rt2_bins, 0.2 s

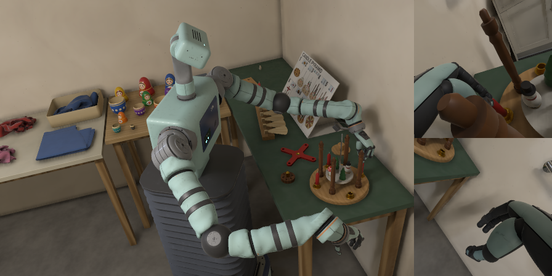R 572 -274 943, 0 0 -100, 72 70 0, 35, tips 12 15 104, 18 63 106, 4 63 105. L 618 195 903, -8 -23 -97, -85 53 -6, 0, tips 11 -34 104, 14 -42 105, 6 -37 58. Base. Camera 548 -1029 1897, -35 74 -57, 93 32 -16

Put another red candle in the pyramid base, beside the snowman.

0 128 128 128 128 128 128 144 128 128 128 128 128 128 128 128 128 128 128 128 128 128 128 255 128 128 128 128 128 128 128 128 128 128 128 128
